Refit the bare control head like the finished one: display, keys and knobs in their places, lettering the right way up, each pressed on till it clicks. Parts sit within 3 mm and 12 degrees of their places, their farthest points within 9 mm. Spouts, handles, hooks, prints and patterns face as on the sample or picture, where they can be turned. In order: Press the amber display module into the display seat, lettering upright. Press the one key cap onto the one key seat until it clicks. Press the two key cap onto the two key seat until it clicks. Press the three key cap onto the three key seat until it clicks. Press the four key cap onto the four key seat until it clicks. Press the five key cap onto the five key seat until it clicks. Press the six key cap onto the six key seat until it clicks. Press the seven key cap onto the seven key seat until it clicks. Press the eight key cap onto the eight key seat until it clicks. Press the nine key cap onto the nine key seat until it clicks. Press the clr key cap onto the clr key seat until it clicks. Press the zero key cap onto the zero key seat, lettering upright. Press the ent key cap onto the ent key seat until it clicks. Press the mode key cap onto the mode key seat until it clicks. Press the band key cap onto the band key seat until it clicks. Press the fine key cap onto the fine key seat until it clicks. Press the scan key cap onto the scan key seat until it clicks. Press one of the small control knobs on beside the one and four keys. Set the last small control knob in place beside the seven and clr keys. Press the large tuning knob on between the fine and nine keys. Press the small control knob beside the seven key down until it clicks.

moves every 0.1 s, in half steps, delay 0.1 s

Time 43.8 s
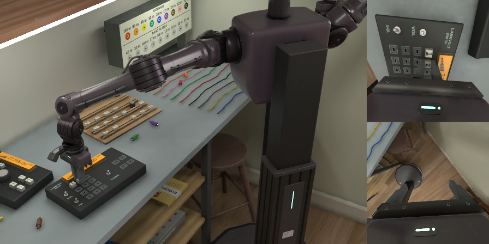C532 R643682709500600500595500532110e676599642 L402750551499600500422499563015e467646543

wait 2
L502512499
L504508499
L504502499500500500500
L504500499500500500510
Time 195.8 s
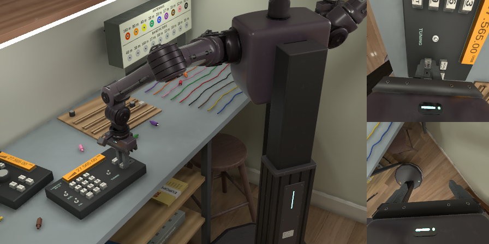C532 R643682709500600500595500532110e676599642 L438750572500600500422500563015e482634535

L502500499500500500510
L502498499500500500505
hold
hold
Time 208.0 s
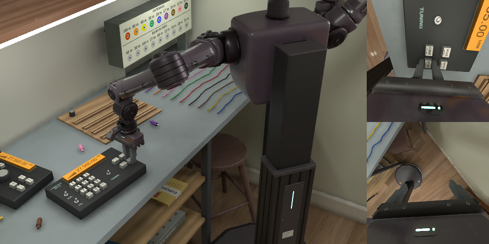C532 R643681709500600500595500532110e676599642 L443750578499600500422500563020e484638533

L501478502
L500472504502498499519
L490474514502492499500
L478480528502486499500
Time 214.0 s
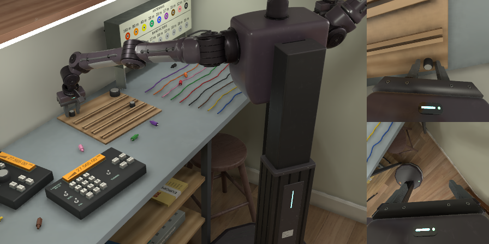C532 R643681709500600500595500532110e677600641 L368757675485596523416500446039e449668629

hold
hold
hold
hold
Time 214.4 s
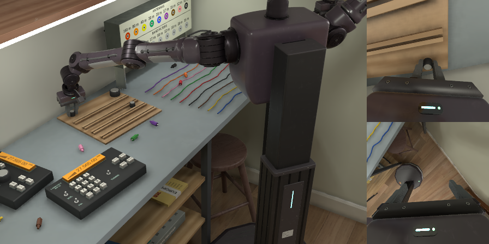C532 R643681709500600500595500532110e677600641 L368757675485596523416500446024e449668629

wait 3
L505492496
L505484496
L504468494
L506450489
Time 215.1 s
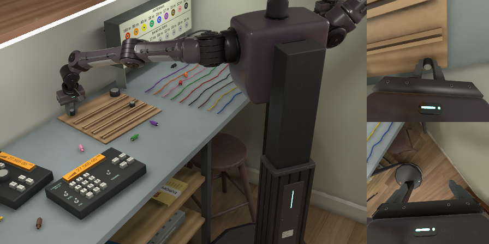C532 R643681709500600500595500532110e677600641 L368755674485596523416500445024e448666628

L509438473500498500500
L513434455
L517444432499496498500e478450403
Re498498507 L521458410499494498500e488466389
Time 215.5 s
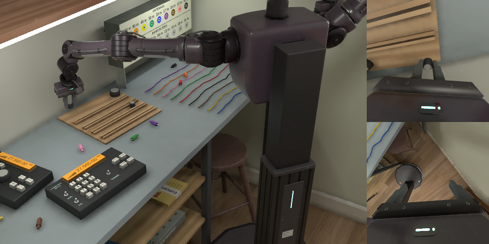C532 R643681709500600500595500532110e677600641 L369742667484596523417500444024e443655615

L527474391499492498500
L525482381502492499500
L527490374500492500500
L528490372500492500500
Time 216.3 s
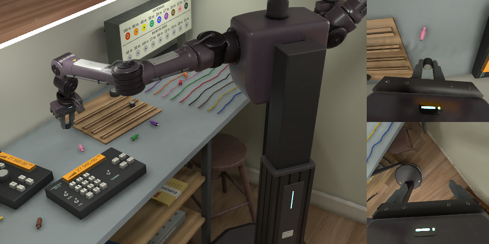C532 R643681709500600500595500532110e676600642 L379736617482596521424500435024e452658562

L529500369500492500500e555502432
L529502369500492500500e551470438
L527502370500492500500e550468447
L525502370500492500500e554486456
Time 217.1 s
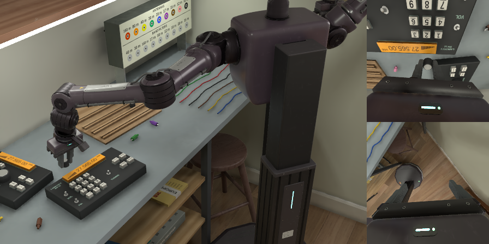C532 R643681709500600500595500532110e676600642 L391737556480596519433501426024e475656537

L520508407498494501500
L516506425500494500500
L512504448
L508504469
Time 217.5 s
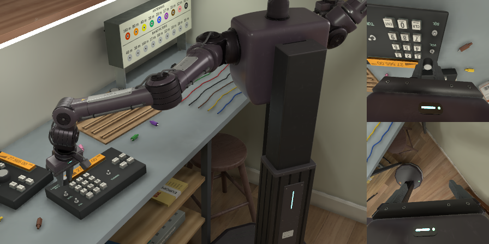C532 R643681709500600500595500532110e676600642 L394739538479596518436500423024e480655534

L504508488
L503512497
L502508499
L502504499
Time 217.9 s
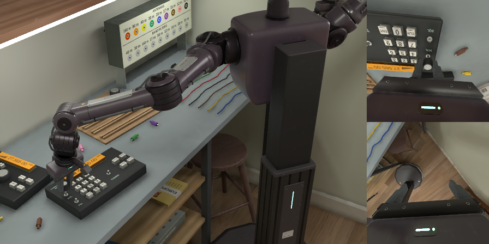C532 R643681709500600500595500532110e676600642 L395742533479596518437500423024e480655534

hold
hold
L503498501
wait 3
L501498502
hold
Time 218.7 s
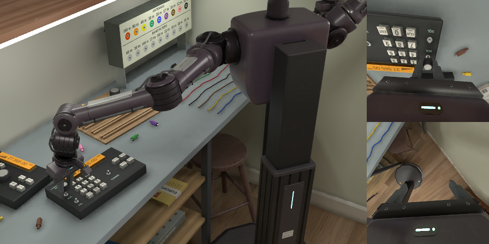C532 R643681709500600500595500532110e676600642 L395742533479596518437500423024e480656534

L501498502
hold
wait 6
L502500499
L500504500
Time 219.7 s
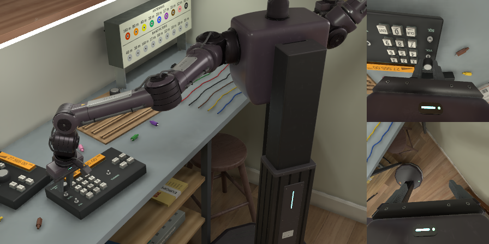C532 R643681709500600500595500532110e676600642 L394742534479596518437500423024e479656534

L501508502
L501510502
L502510499
L502510499
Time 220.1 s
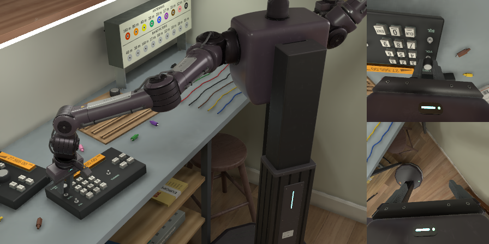C532 R643681709500600500595500532110e676600642 L394745534479596518437500423024e479657534

L502512499
L502518499
L503522501
L503518501
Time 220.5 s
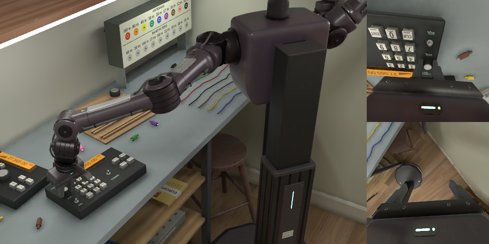C532 R643681709500600500595500532110e676600642 L394748534479596518437500423024e478658535

L502522499
L502522499
L502518499
L502516499
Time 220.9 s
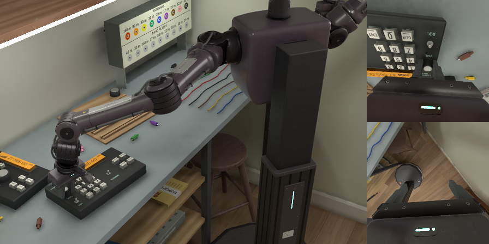C532 R643682709500600500595500532110e676600642 L394749534478596518437500423024e478659535

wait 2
L502512499
L502506499499500498500
L502502499500500500500
L502498499500500500510
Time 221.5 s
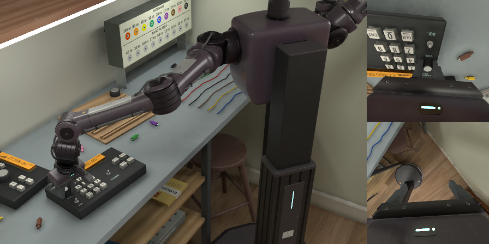C532 R643682709500600500595500532110e676600642 L394749534478596518436500423024e478659535

hold
L503498501
hold
hold
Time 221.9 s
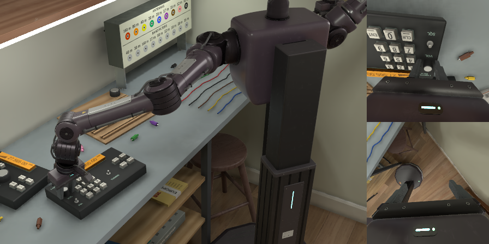C532 R643681709500600500595500532110e676600642 L394749534478596518436500423034e479659535

hold
L502494499
L502486499
L502470499
L504456499497500497466
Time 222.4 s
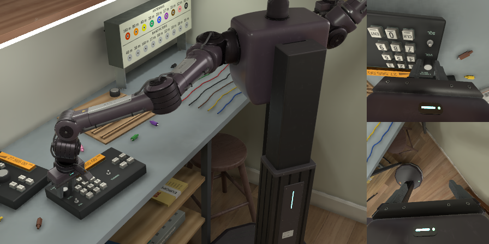C532 R643681709500600500595500532110e676600642 L394747534478596518436500423034e479659535

L504456500488500485500
L503464501480500476500
L501482502479498474500e429458551
Re501498502 L502502499482498475500e433468555
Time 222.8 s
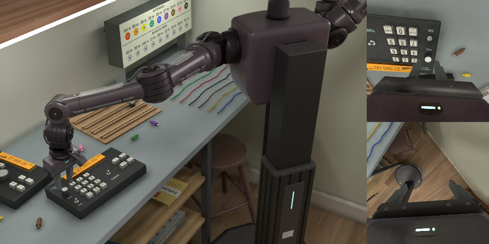C532 R643681709500600500595500532110e676600642 L394739534491599507437500423030e473651538

L501508497488500485500
L502506499
Le499492503
L506500498500500500500
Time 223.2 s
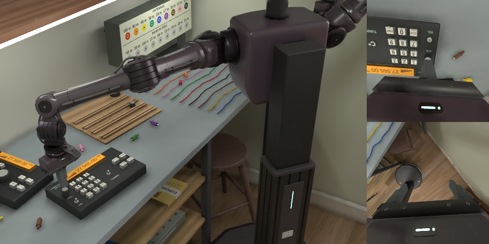C532 R642681709500600500595500532110e676599642 L394740534500600500437500422000e464647546

L504498499
hold
hold
hold
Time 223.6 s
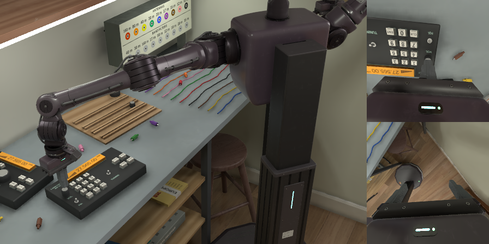C532 R643681709500600500595500532110e676600642 L395740534500600500437500422000e464647546

hold
hold
hold
hold
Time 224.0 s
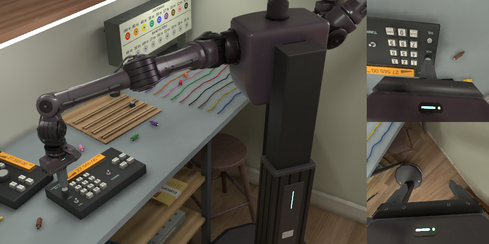C532 R643681709500600500595500532110e676600642 L394740534500600500437500422000e464647546

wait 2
L502502499
L502508499
L502516499
L502520499
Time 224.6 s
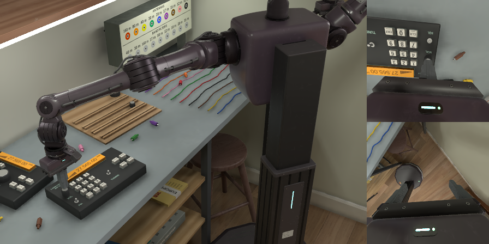C532 R643681709500600500595500532110e676600642 L394742534500600500437500422000e463647546

L502520499
L502520499
L502524499
L502526499
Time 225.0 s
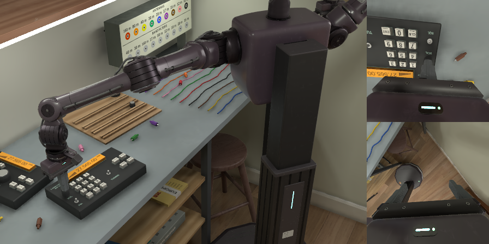C532 R643682709500600500595500532110e676600642 L394744534499600500437500422000e462649547

hold
hold
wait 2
L502520499
L502514499
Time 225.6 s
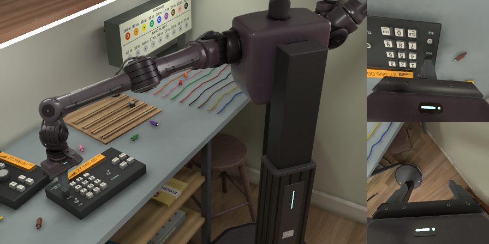C532 R644682709500600500595500532110e676600642 L394744534499600500437499422000e463649547

L503500501
L504486505501500497539
L506478515502500499500
L511476528503500501500
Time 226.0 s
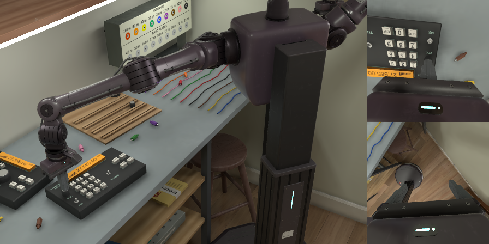C532 R642681709500600500595500532110e676600642 L394744534500600500437500422000e463648546

L517482549505500502500
L519488568508500503500
L520490591508500503500e524490480
L524490608508500503500e517492487
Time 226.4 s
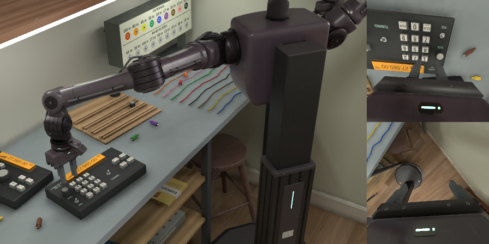C532 R643681709500600500595500532110e676600642 L397740545499600504437502422039e468646542

L529490622507500502500
L532488629507500502500e502498499
L533488631507500502500e492494507
L533492631507500502500e486500509
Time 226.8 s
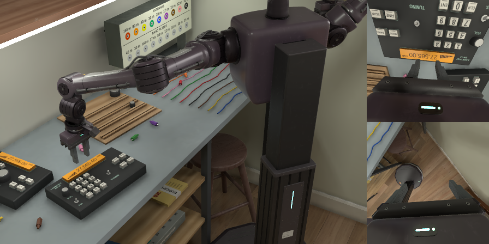C532 R643681709500600500595500532110e676599642 L403738571497600509437505422039e470645540

L533494631e474510521
L532494629504500500500e466516528
L532496629e460518535
L532498629
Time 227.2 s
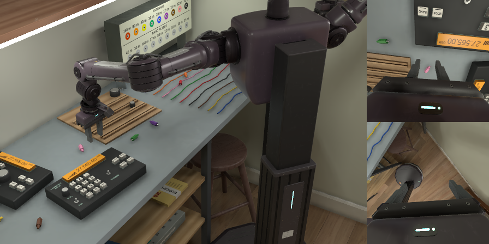C532 R643681709500600500595500532110e676599642 L410736601496599512437507423039e465646545

L532500627
L532500627
L533502626498500501500
L533504626496500500500
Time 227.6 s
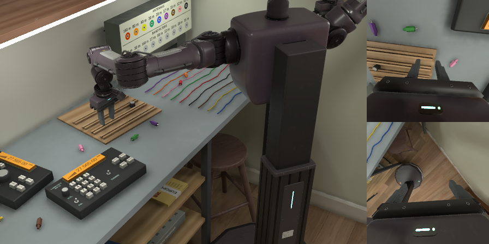C532 R643681709500600500595500532110e676600642 L416736626496599512437507423039e453649558

L533504626
L533506626497502497500
L533508625492502497500e469512632
L531508621493500498500e482504638
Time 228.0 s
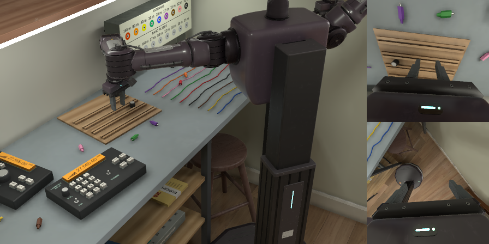C532 R643681709500600500595500532110e676600642 L423738655497599510437505422039e443653582

L529506609493500498500
L527510593493500498500
L521516571495500498500e513502596
L516524552496500500500e516494580
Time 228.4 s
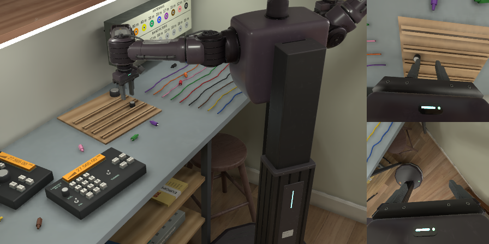C532 R643681709500600500595500532110e677600642 L430740681499600503437502422039e442655611

L510526531498500501500e513500551
L506526515e508506531
L501518504500500500500
L502508499
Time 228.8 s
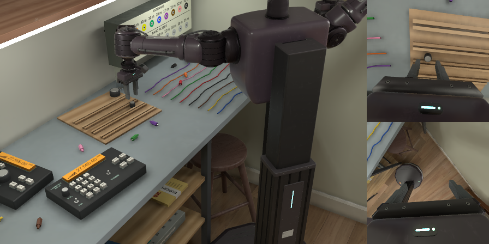C532 R643681709500600500595500532110e677600641 L433746692500600500437500422039e445655622

hold
hold
hold
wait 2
L499498496
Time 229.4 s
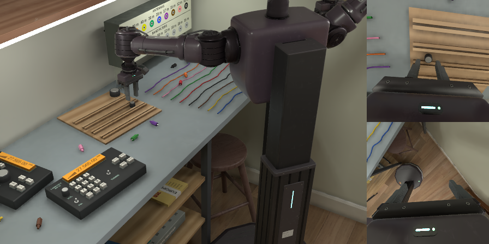C532 R643681709500600500595500532110e677599642 L433747692500600500437500422039e445655623

hold
L500498496
hold
hold
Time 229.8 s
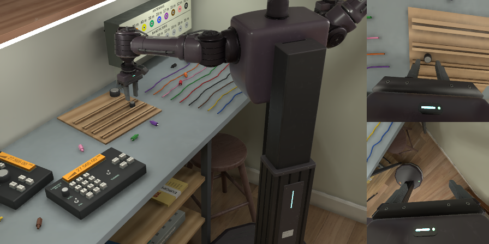C532 R643681709500600500595500532110e677599642 L433747691500600500437500422039e445655622

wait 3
L502502499
L502506499
L500516500499500498500
L499524498
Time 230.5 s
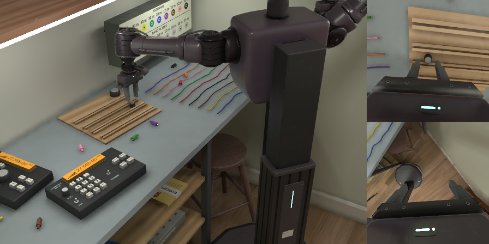C532 R643681709500600500595500532110e677599642 L433749692500600500437500422039e445655623

L501530497
L502532499
L502526499
L502516499
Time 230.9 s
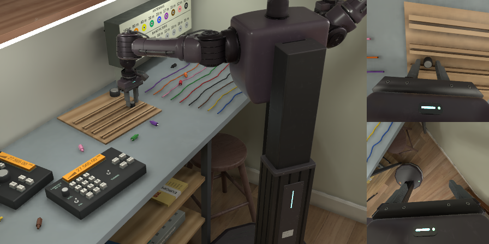C532 R643681709500600500595500532110e677599642 L433756692501600499437500422039e446658625

L501508497
hold
L501498497
L501498497500500500461
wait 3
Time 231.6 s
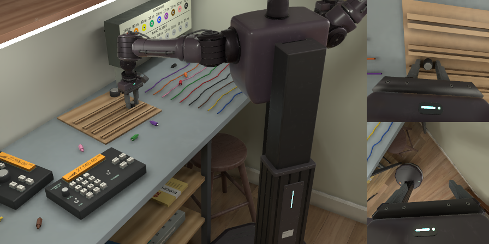C532 R643681709500600500595500532110e677599641 L433757692501600499437500422039e446659625

hold
hold
hold
hold
L501494497
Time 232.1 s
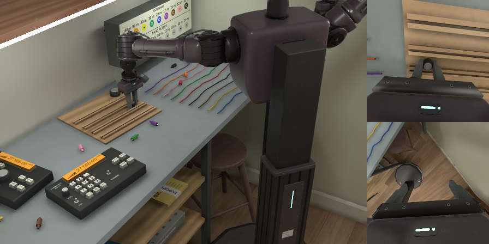C532 R643681709500600500595500532110e677599642 L433757692501600499437500422024e446659625

L501486497
L500468496
L500450489503500501500
L498440477
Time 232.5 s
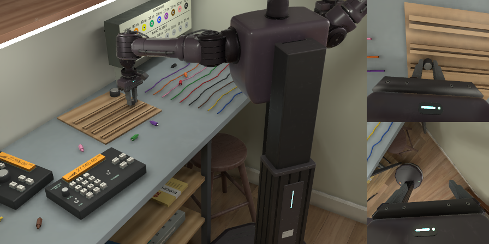C532 R643681709500600500595500532110e677599642 L433754692501600500437500422024e445658624

L495436464503500501500
L493446443504500500500
L489460421507500502500
L484474401509500501500
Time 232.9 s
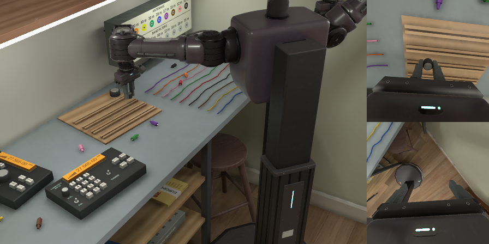C532 R643682709500600500595500532110e677599641 L431740681499600503437502422024e442653611

L482484385509500501500
L481488377507500502500
L480490370505500502500
L480490370505500502500e543504378
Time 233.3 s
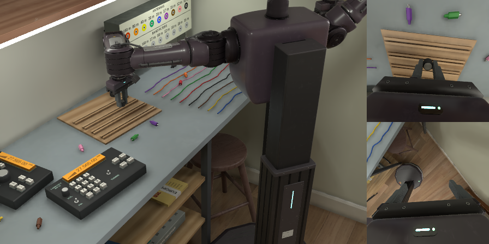C532 R643681709500600500595500532110e677599642 L426737656498599510437506423024e443652583

Re496502501 L480492370504500500500e554506385
L482494368504500499500e561488397
L482496370503500501500e563464414
L480496369e564468426
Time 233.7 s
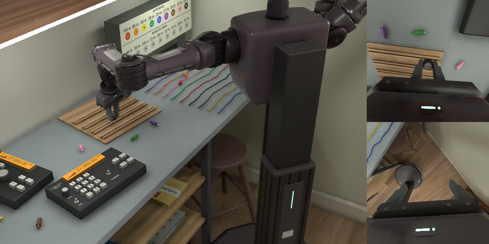C532 R643681709500600500595500532110e676599642 L421735627497599514437509423024e455652556

L479496367e564480437
L480498369e561484447
L482502368e553484460
L481502366497500499500e544484470
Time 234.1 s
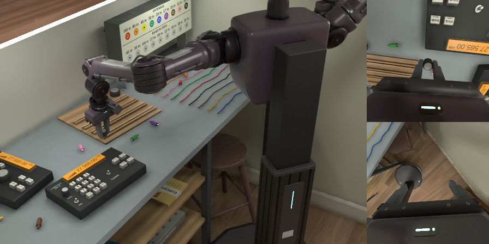C532 R643681709500600500595500532110e676599642 L416735597497599514437508423024e469646541

L481504366496500500500e538480477
L481506366494500500500e527482486
L481506366493500498500e516486492
L482506368493498498500
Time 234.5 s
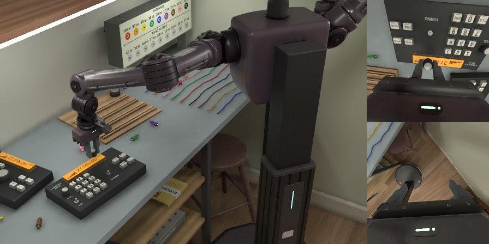C532 R643681709500600500595500532110e676599642 L411736567497599511436507423024e478642536

L482508370493498498500
L484510380490500497500
L485510392490500497500
L487506411491500499500
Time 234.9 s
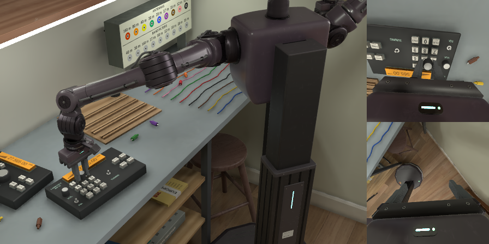C532 R643681709500600500595500532110e676599642 L407739540500600505437504422024e476640537

L491504433491500499500
L496506456
L499506475
L501510487498500501500
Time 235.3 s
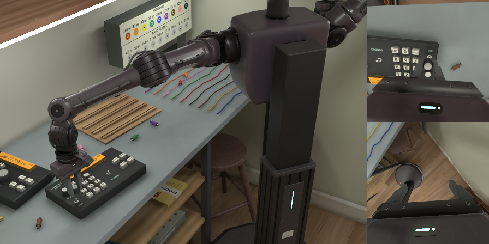C532 R642681709500600500595500532110e676599642 L405740527501600501437501422024e472640540

L502514495
L502510499
L502504499
hold
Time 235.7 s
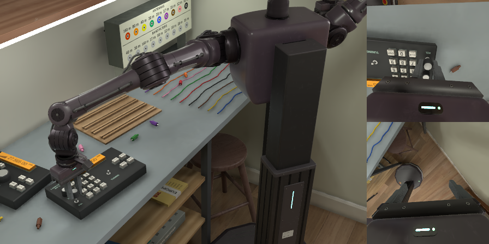C532 R643681709500600500595500532110e676599642 L405743525500600500437500422024e471642540

L503498501
hold
hold
hold
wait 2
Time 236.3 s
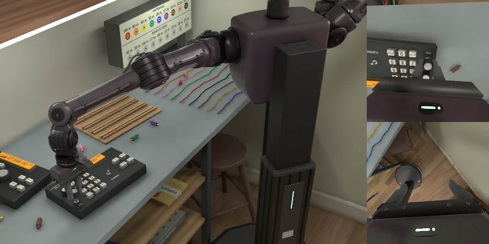C532 R643681709500600500595500532110e676599642 L405743525500600500437500422024e471642540

L503498501
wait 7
L503500501
L503504501
L503508501
L502510499
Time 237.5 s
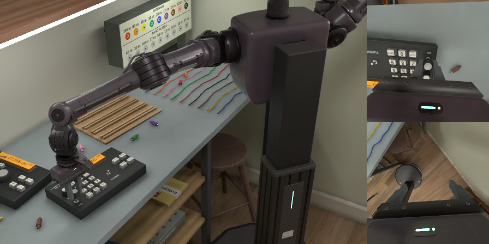C532 R643681709500600500595500532110e676599642 L405744525500600500437500422024e471642540

L502510499
L503510501
L503514501
L503518501
